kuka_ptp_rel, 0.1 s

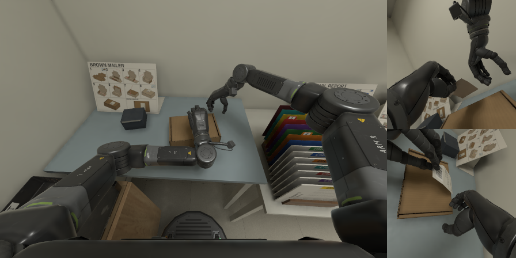R joints 89 27 -95 62 109 -60 -36, 593 -126 136, -5 -12 -99, 41 90 -13, 52, tips 15 13 124, 21 80 125, 4 80 125, -12 81 122, -27 83 109. L joints 56 10 -90 101 -43 -99 88, 515 -26 184, 87 13 -48, -47 -7 -88, 0, tips 15 -43 124, 21 -54 125, 4 -54 125, -12 -48 120, -27 -52 109. Torso joints 372. Base. Head 0 49. Camera 73 -1 586, 66 0 -76, 0 -100 0

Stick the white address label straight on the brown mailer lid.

R: PTP_REL {A1 0.00, A2 -0.06, A3 -0.02, A4 0.15, A5 -0.11, A6 0.08, A7 0.23}
R: GRIP(52.2)
L: PTP_REL {A1 -0.80, A2 -0.74, A3 -0.14, A4 -1.56, A5 -0.54, A6 -0.21, A7 0.60}
